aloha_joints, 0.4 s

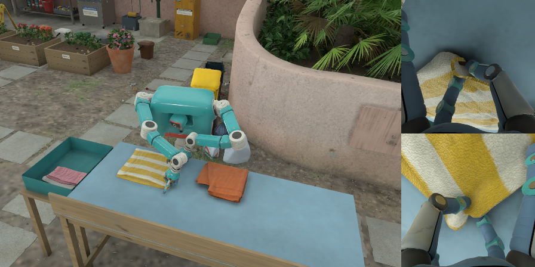R joints 91 -1 -85 40 86 -94 -23, 522 -9 815, -6 -31 -95, 14 94 -31, 2, tips 0 -4 119, 81 0 119, 0 12 121, -80 0 121. L joints 78 40 -87 128 70 -61 9, 303 30 817, -5 -32 -95, 13 94 -32, 1, tips 0 5 124, 83 0 118, 0 -9 125, -85 0 118. Torso joints 393. Base. Camera 1906 287 2095, -84 -7 -54, -12 99 5
[1.360, 0.697, -1.510, 2.242, 1.215, -1.069, 0.150, 0.00, 0.000, 0.005, 0.124, 0.083, 0.000, 0.118, 0.000, -0.009, 0.125, -0.085, 0.000, 0.118, 1.585, -0.011, -1.487, 0.695, 1.506, -1.647, -0.408, 0.02, 0.000, -0.004, 0.119, 0.081, 0.000, 0.119, 0.000, 0.012, 0.121, -0.080, 0.000, 0.121, 0.393, 0.000, 0.000, 0.000]

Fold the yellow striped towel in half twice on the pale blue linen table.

[1.409, 0.682, -1.489, 2.254, 1.265, -1.115, 0.180, 0.00, 0.000, -0.020, 0.104, 0.077, 0.000, 0.121, 0.000, 0.028, 0.094, -0.085, 0.000, 0.117, 1.605, 0.061, -1.474, 0.819, 1.530, -1.635, -0.355, 0.00, 0.000, 0.011, 0.109, 0.076, 0.000, 0.122, 0.000, -0.014, 0.102, -0.077, 0.000, 0.121, 0.393, 0.000, 0.000, 0.000]
